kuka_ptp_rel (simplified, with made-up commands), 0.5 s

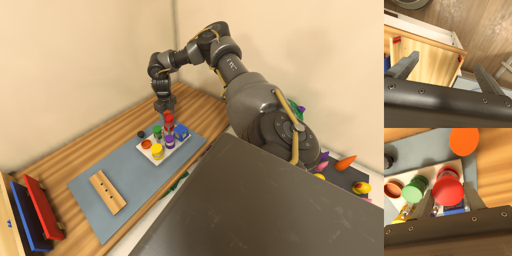R joints 102 49 -126 85 -65 10 -49, 541 -457 909, 0 0 -100, -9 -100 0, 58. L joints -8 123 4 132 -64 20 140, 334 476 1081, 0 0 -100, 0 100 0, 110. Torso joints 762. Base. Head -54 48. Camera 96 -64 1456, 39 -55 -74, -81 -58 0

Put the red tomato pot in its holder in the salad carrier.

R: PTP_REL {A1 -0.73, A2 -0.10, A3 0.03, A4 -0.17, A5 0.57, A6 -0.34, A7 0.05}
R: GRIP(45.2)
L: PTP_REL {A1 0.05, A2 0.00, A3 -0.01, A4 0.04, A5 -0.01, A6 0.01, A7 0.03}
